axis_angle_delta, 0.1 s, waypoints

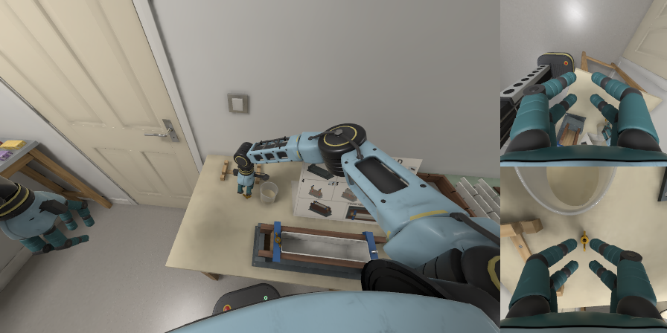R 522 -96 933, 0 0 -100, -89 45 0, 16, tips 19 -16 131, 19 16 131, -19 16 131, -19 -16 131. L 349 346 1177, 0 0 -100, 100 0 0, 20, tips 19 18 131, 19 -18 131, -19 -18 131, -19 18 131. Base. Head -13 50. Camera 129 -16 1573, 62 -15 -77, -23 -97 0

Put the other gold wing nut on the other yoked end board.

right position: 0.0 0.0 0.0; rotation: 0.75 -0.66 0.08 0.1; gripper: 1.6; thumb: 0.0 0.0 -0.1; index: 0.0 0.1 0.0; middle: 0.0 0.0 0.0; ring: 0.0 0.0 0.0
left position: 0.0 0.0 0.0; rotation: -0.28 0.16 -0.95 0.8; gripper: 2.0; index: 0.0 0.0 0.0; middle: 0.0 0.0 0.0; ring: 0.0 0.0 0.0
base: 0.0 0.0 0.0
head: 0.9 -0.9
